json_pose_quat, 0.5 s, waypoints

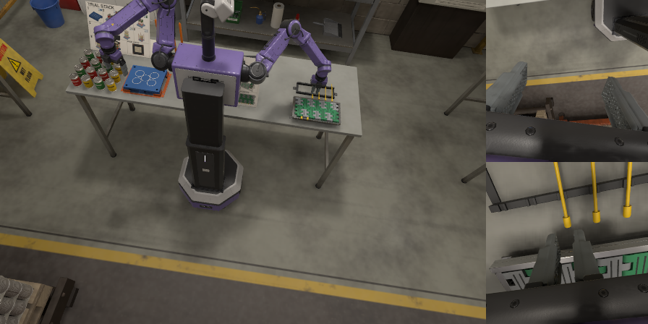R 312 -632 78, 0 0 -100, -1 -100 0, 20. L -7 472 356, 0 0 -100, -29 -96 0, 94. Base. Camera -1134 -247 1525, 51 0 -86, 13 -99 7
{"right": {"position": [0.312, -0.632, 0.078], "rotation": [0.001, -1.000, 0.003, 0.002], "gripper": 0.020}, "left": {"position": [-0.007, 0.472, 0.356], "rotation": [0.000, -0.989, 0.149, 0.000], "gripper": 0.094}, "base": [0.000, 0.000, 0.000]}

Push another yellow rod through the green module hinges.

{"right": {"position": [0.303, -0.633, 0.021]}}
